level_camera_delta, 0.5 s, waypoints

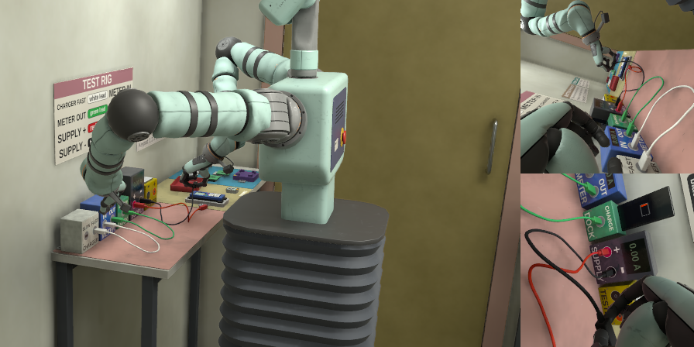R -162 559 1941, -2 90 43, -100 1 -6, 3, tips 15 27 91, 15 48 92, 6 38 52. L -333 518 1579, -33 86 39, -31 30 -90, 8, tips 15 -25 91, 15 -54 92, 6 -36 62. Base. Camera 651, 1 25 97, 100 -6 0

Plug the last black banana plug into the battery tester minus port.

R485509522500458501497t502517490i503486491m500500500 L500500500t501500500i500500500m500500500
